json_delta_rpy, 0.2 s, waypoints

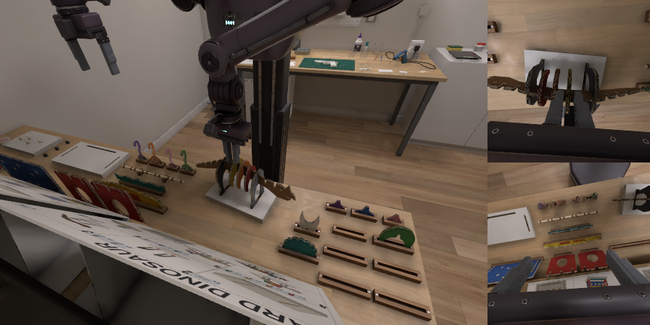R 413 -304 424, 0 0 -100, 0 100 0, 110. L 363 55 185, 0 0 -100, -7 -100 0, 15. Base. Camera 798 323 586, -68 -36 -64, -43 90 -5

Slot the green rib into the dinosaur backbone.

{"right": {"position": {"x": -0.2, "y": -0.1, "z": 0.1}}, "left": {"position": {"x": -1.0, "y": 16.4, "z": 36.8}, "rotation": {"roll": 0.1, "pitch": 0.0, "yaw": 1.8}, "grip": 0.25}, "base": {"forward": 0.1, "left": 0.0, "turn_left": 0.0}}
